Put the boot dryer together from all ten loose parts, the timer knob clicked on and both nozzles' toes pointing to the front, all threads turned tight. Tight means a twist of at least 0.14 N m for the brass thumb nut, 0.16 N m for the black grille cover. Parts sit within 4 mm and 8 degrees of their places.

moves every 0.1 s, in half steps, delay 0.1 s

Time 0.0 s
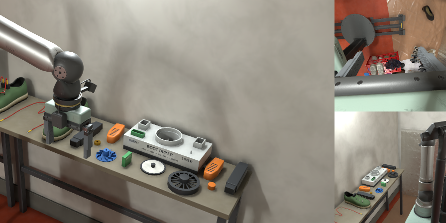C528 R454659487500600500590500457110e368581509

hold
R500494500
R500482500e500482500
R500466500e500464500
R500454500e500456500
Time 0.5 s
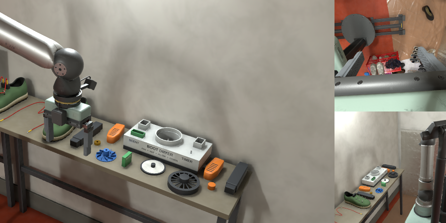C528 R454656488500600500591500457110e368579509

R500450500e498458499
R500454500e498460499
R500462500e500460500
R500462500e502460501
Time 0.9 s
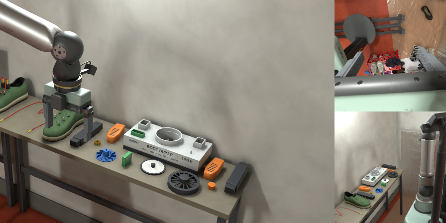C528 R454645487500600500590500457110e368570509

R500470500e502460501
R500486500e503474499
hold
hold
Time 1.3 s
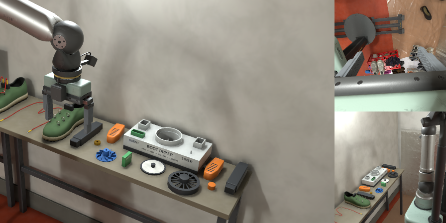C528 R454641487500600500590500457110e368562509

hold
hold
R500498500
B500496500
B500488500
